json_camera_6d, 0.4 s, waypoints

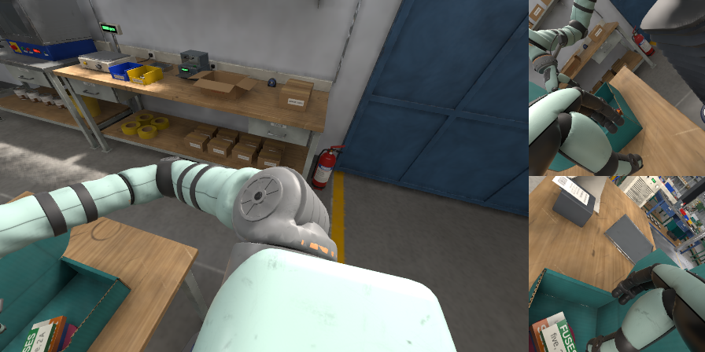R -455 263 296, -8 72 68, -70 44 -56, 54, tips 13 6 105, 18 72 105, 4 72 105. L -434 447 84, -4 63 77, -30 73 -61, 38, tips 13 -14 104, 17 -65 105, 4 -64 105. Base. Head -76 42. Camera 1419, 8 -73 -68
{"right": {"position": [-0.455, 0.263, 0.296], "rotation": [0.707, 0.527, -0.472, -0.702, 0.445, -0.556], "gripper": 0.054, "thumb": [0.013, 0.006, 0.105], "index": [0.018, 0.072, 0.105], "middle": [0.004, 0.072, 0.105]}, "left": {"position": [-0.434, 0.447, 0.084], "rotation": [0.952, 0.259, -0.164, -0.304, 0.731, -0.611], "gripper": 0.038, "thumb": [0.013, -0.014, 0.104], "index": [0.017, -0.065, 0.105], "middle": [0.004, -0.064, 0.105]}, "base": [0.000, 0.000, 0.000], "head": [-1.325, 0.733]}

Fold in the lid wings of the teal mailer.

{"right": {"position": [-0.467, 0.280, 0.278], "rotation": [0.721, 0.516, -0.461, -0.687, 0.451, -0.570], "gripper": 0.054, "thumb": [0.013, 0.006, 0.105], "index": [0.018, 0.072, 0.105], "middle": [0.004, 0.072, 0.105]}, "left": {"position": [-0.434, 0.447, 0.084], "rotation": [0.952, 0.260, -0.163, -0.304, 0.731, -0.611], "gripper": 0.038, "thumb": [0.013, -0.014, 0.104], "index": [0.018, -0.065, 0.105], "middle": [0.004, -0.064, 0.105]}, "base": [-0.004, -0.016, -0.022], "head": [-1.325, 0.733]}
